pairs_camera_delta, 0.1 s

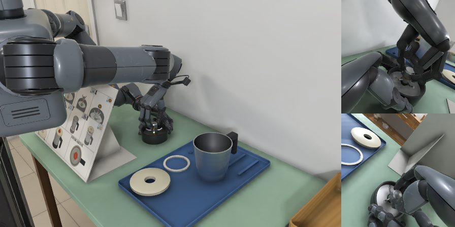R -59 34 1157, 5 89 45, -76 33 -56, 19, tips 17 32 122, 25 67 124, 6 66 124, -14 42 56. L -59 63 1188, 5 87 -49, -99 11 9, 92, tips 16 7 123, 29 -104 124, 6 -98 126, -14 -43 56. Base. Camera 618, -4 -89 -45

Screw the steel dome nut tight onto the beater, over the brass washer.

R: position x=-1 y=+1 z=-1 rotation rx=+1.0 ry=+24.2 rz=+13.0 grip=-15 thumb thumb_x=+1 thumb_y=+11 thumb_z=-3 index index_x=-1 index_y=-6 index_z=-2 middle middle_x=+0 middle_y=-5 middle_z=-2 ring ring_x=+0 ring_y=+0 ring_z=+0 | L: position x=+0 y=+3 z=+1 rotation rx=+0.2 ry=-0.3 rz=+0.5 grip=-15 thumb thumb_x=+1 thumb_y=-24 thumb_z=+2 index index_x=-1 index_y=+12 index_z=+3 middle middle_x=+0 middle_y=+9 middle_z=+0 ring ring_x=+0 ring_y=+0 ring_z=+0 | base forward=+0 left=+0 turn_left=+0.0
